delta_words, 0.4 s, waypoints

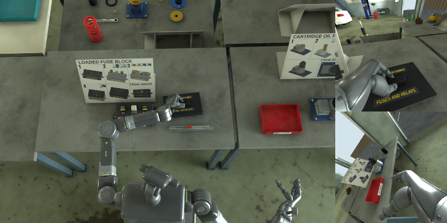R 561 1597 205, -14 24 96, 95 30 7, 96, tips 15 -12 123, 21 106 124, 4 106 125, -13 107 122, -28 104 102. L 53 1724 675, 53 84 9, 16 0 -99, 4, tips 16 -32 124, 17 -59 126, 6 -44 67, -10 -40 59, -21 -40 54. Base. Camera 1783, -2 94 34, 100 2 0

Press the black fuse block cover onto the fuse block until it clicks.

R right 0r500500500 L left 8 up 62 near 4 tipaway 0 close 4t502475490i504525488m500500497r500499498l500499498 B500500500
